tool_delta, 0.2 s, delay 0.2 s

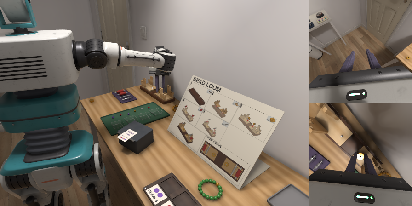R 27 534 1173, 0 100 0, 95 0 -30, 27. L -829 272 1090, -2 71 71, 100 0 4, 46. Camera 586, -1 47 88, 100 2 0

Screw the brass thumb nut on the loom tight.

R500500500500500492515 L500500500500500500500
